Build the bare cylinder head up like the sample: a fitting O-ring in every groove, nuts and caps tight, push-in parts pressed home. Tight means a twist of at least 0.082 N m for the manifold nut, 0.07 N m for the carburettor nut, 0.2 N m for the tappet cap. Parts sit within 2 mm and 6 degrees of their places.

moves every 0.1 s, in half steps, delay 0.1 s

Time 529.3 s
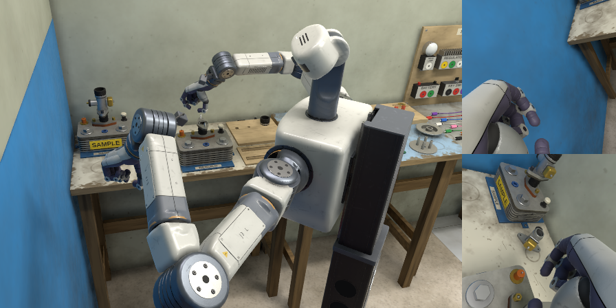C530 R468664602497600499411498546017t517525606i517569607m507544574r490540566l479539560e564624630 L449642452500600500585500447007t518469607i518437608m506457574r490460566l479461560e497631368

B497498517
hold
hold
hold
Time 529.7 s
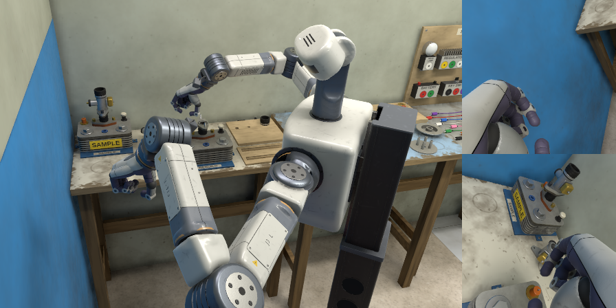C530 R464664598497600499409497542017t517525606i517569607m507544574r490540566l479539560e561624629 L452642446500600500587500451007t518469607i518437608m506457574r490460566l479461560e502631366

hold
hold
hold
hold
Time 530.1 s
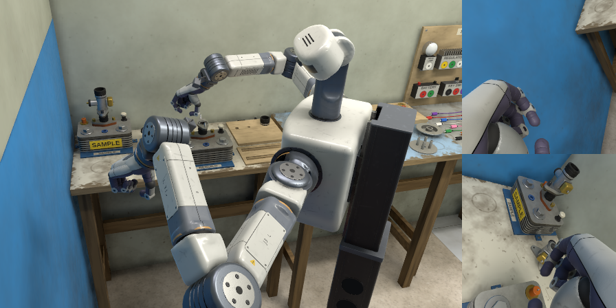C530 R464665598497600499409497542017t517525606i517569607m507544574r490540566l479539560e561624629 L452642447500600500587500451007t518469607i518437608m506457574r490460566l479461560e502631366

R501488504502498500500t500502500i500498500
R507476509504494503500t501505500i501495500
R519480530506488503500
R532498550509482506500i501495500
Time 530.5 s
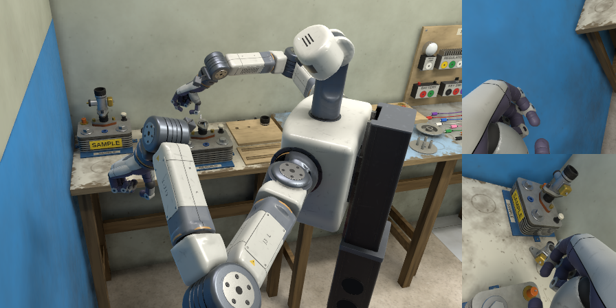C530 R464662599496600500409496540014t517526607i517567607m507544574r490540566l479539560e562623630 L452642447500600500587500451007t518469607i518437608m506457574r490460566l479461560e502631366

R543520570513478506500t500502500
R551536582515474507500
R554544588517470507500t500502500i500499500
R554546588517470507500t500500499i500498499l500500499
